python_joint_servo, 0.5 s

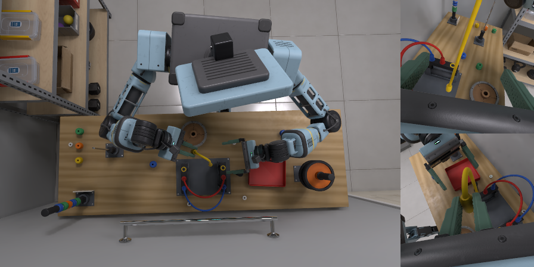R joints 90 29 -28 121 94 -94 8, 399 -66 500, 19 74 -64, 97 -24 1, 17. L joints 68 53 -42 129 96 -50 -16, 410 78 371, 20 -90 -39, -98 -22 1, 110. Torso joints 470. Base. Camera 427 -44 1441, -10 0 -99, -8 100 1
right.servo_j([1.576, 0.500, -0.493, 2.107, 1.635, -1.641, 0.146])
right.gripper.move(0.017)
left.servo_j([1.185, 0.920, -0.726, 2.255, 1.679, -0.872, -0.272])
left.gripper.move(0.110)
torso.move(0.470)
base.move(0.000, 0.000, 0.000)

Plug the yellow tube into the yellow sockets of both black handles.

right.gripper.move(0.000)
